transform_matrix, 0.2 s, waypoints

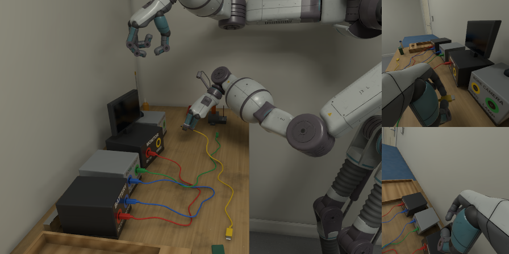R 804 -26 411, -1 0 -100, 97 24 -1, 11, tips 24 36 134, 26 80 135, 9 54 92. L 682 -214 67, 45 -19 -87, -42 -91 -2, 3, tips 23 -41 133, 27 -72 136, 9 -56 79. Base. Camera 798 870 594, -11 -90 -43, -99 14 -3
right matrix: -0.244 0.970 -0.014 0.804 0.970 0.244 -0.002 -0.026 0.002 -0.014 -1.000 0.411; gripper: 0.011; thumb: 0.024 0.036 0.134; index: 0.026 0.080 0.135; middle: 0.009 0.054 0.092
left matrix: 0.788 -0.422 0.448 0.682 -0.380 -0.906 -0.186 -0.214 0.484 -0.024 -0.875 0.067; gripper: 0.003; thumb: 0.023 -0.041 0.133; index: 0.027 -0.072 0.136; middle: 0.009 -0.056 0.079
base: 0.000 0.000 0.000

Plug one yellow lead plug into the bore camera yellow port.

right matrix: -0.244 0.970 -0.015 0.804 0.970 0.244 -0.001 -0.026 0.002 -0.015 -1.000 0.411; index: 0.026 0.080 0.136
left matrix: 0.835 -0.292 0.466 0.706 -0.275 -0.956 -0.107 -0.218 0.477 -0.039 -0.878 0.054; gripper: 0.000; thumb: 0.027 -0.065 0.121; index: 0.032 -0.048 0.121
